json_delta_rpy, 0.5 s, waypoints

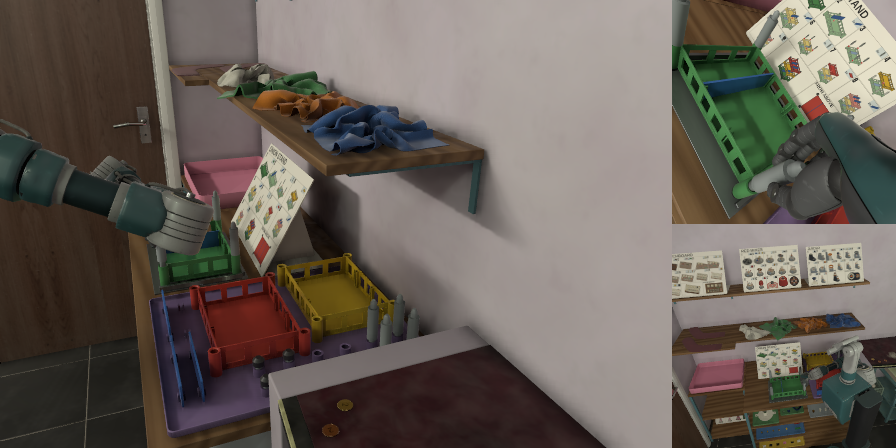R 431 17 139, 2 1 -100, 99 16 2, 15, tips 14 31 124, 22 62 126, 4 60 125, -13 55 121, -28 57 109. Base. Camera -66 -1144 679, 64 67 -38, 73 -69 1

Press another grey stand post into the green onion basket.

{"arm": {"position": {"x": -0.6, "y": -0.9, "z": -17.8}, "grip": 0.00, "thumb": {"thumb_x": 3.0, "thumb_y": 17.0, "thumb_z": -5.0}, "index": {"index_x": -1.1, "index_y": -12.4, "index_z": -4.0}, "middle": {"middle_x": 0.4, "middle_y": -5.6, "middle_z": -2.1}, "ring": {"ring_x": 0.0, "ring_y": -0.1, "ring_z": 0.0}, "little": {"little_x": 0.1, "little_y": 0.0, "little_z": 0.0}}, "base": {"forward": 0.1, "left": 0.0, "turn_left": 0.0}}
